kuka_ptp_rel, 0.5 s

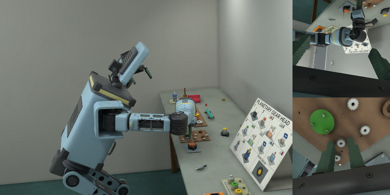R joints 116 24 -86 94 -95 91 20, 528 -82 825, 0 1 -100, 76 -65 -1, 24. L joints 117 58 -26 136 119 -81 13, 325 152 1153, 29 -73 -62, 95 29 11, 110. Torso joints 327. Base. Camera -54 -1865 1645, 18 94 -29, 97 -22 -8

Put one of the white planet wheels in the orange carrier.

R: PTP_REL {A1 -0.54, A2 -0.10, A3 -0.33, A4 -0.20, A5 -0.51, A6 -0.52, A7 -0.10}
R: GRIP(0.0)
